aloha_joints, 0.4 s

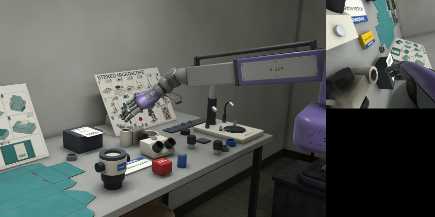R joints 12 79 206 47 -56 -122, 829 -49 111, 55 -11 -83, 19 98 0, 93, tips 15 -25 115, 21 119 110, 4 120 113, -12 120 110, -29 115 88. Torso joints 700. Base. Camera -48 1162 530, 51 -82 -24, -85 -53 3
[0.209, 1.374, 0.206, 0.827, -0.975, -2.130, 1.00, 0.015, -0.025, 0.115, 0.021, 0.119, 0.110, 0.004, 0.120, 0.113, -0.012, 0.120, 0.110, -0.029, 0.115, 0.088, 0.700, 0.000, 0.000, 0.000]

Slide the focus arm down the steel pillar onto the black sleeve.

[0.160, 1.364, 0.206, 0.822, -0.940, -2.107, 1.00, 0.015, -0.026, 0.114, 0.021, 0.118, 0.110, 0.004, 0.120, 0.113, -0.012, 0.120, 0.110, -0.029, 0.116, 0.087, 0.700, 0.000, 0.000, 0.000]
